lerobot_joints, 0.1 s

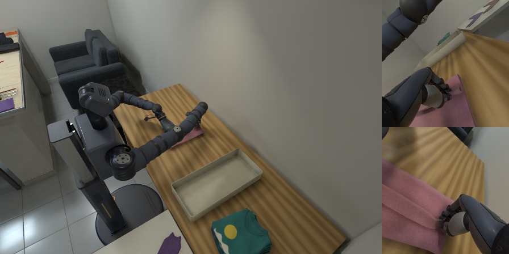R joints 83 -11 -82 20 100 -73 -59, 655 57 839, -2 -21 -98, 8 97 -21, 0, tips 14 33 125, 22 48 125, 3 48 126, -12 47 122, -28 49 109. L joints 59 51 -74 114 99 -41 -37, 434 48 841, 3 -31 -95, -10 95 -31, 0, tips 15 -36 125, 22 -50 126, 4 -49 126, -13 -47 122, -27 -49 109. Torso joints 610. Base. Camera 27 -858 1896, 39 61 -69, 84 -54 0
{"right_j1.pos": 82.9, "right_j2.pos": -10.6, "right_j3.pos": -82.1, "right_j4.pos": 19.7, "right_j5.pos": 100.4, "right_j6.pos": -72.9, "right_j7.pos": -58.6, "right_grip.pos": 0, "right_thumb_x.pos": 14.0, "right_thumb_y.pos": 32.8, "right_thumb_z.pos": 124.8, "right_index_x.pos": 21.8, "right_index_y.pos": 48.4, "right_index_z.pos": 125.0, "right_middle_x.pos": 2.8, "right_middle_y.pos": 47.9, "right_middle_z.pos": 125.6, "right_ring_x.pos": -12.4, "right_ring_y.pos": 46.8, "right_ring_z.pos": 121.8, "right_little_x.pos": -27.9, "right_little_y.pos": 48.6, "right_little_z.pos": 109.4, "left_j1.pos": 59.4, "left_j2.pos": 51.0, "left_j3.pos": -74.3, "left_j4.pos": 114.2, "left_j5.pos": 99.3, "left_j6.pos": -41.2, "left_j7.pos": -37.4, "left_grip.pos": 0, "left_thumb_x.pos": 14.9, "left_thumb_y.pos": -35.7, "left_thumb_z.pos": 124.6, "left_index_x.pos": 21.6, "left_index_y.pos": -49.8, "left_index_z.pos": 125.5, "left_middle_x.pos": 4.5, "left_middle_y.pos": -49.1, "left_middle_z.pos": 125.6, "left_ring_x.pos": -12.7, "left_ring_y.pos": -47.3, "left_ring_z.pos": 121.7, "left_little_x.pos": -27.1, "left_little_y.pos": -48.7, "left_little_z.pos": 109.4, "t1.pos": 610.3, "forward.pos": 0.0, "left.pos": 0.0, "turn_left.pos": 0.0}

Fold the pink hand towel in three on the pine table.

{"right_j1.pos": 82.5, "right_j2.pos": -10.5, "right_j3.pos": -81.1, "right_j4.pos": 20.1, "right_j5.pos": 101.0, "right_j6.pos": -72.1, "right_j7.pos": -59.0, "right_grip.pos": 0, "right_thumb_x.pos": 20.6, "right_thumb_y.pos": 74.1, "right_thumb_z.pos": 103.6, "right_index_x.pos": 17.7, "right_index_y.pos": 26.3, "right_index_z.pos": 113.0, "right_middle_x.pos": 5.4, "right_middle_y.pos": 36.2, "right_middle_z.pos": 119.1, "right_ring_x.pos": -12.4, "right_ring_y.pos": 46.8, "right_ring_z.pos": 121.8, "right_little_x.pos": -27.8, "right_little_y.pos": 48.5, "right_little_z.pos": 109.4, "left_j1.pos": 59.0, "left_j2.pos": 51.8, "left_j3.pos": -73.9, "left_j4.pos": 114.3, "left_j5.pos": 100.2, "left_j6.pos": -41.5, "left_j7.pos": -38.5, "left_grip.pos": 0, "left_thumb_x.pos": 20.4, "left_thumb_y.pos": -75.6, "left_thumb_z.pos": 103.2, "left_index_x.pos": 17.6, "left_index_y.pos": -26.4, "left_index_z.pos": 113.0, "left_middle_x.pos": 5.0, "left_middle_y.pos": -37.5, "left_middle_z.pos": 119.0, "left_ring_x.pos": -12.5, "left_ring_y.pos": -46.9, "left_ring_z.pos": 121.1, "left_little_x.pos": -27.0, "left_little_y.pos": -48.7, "left_little_z.pos": 109.4, "t1.pos": 610.3, "forward.pos": 0.0, "left.pos": 0.0, "turn_left.pos": 0.0}
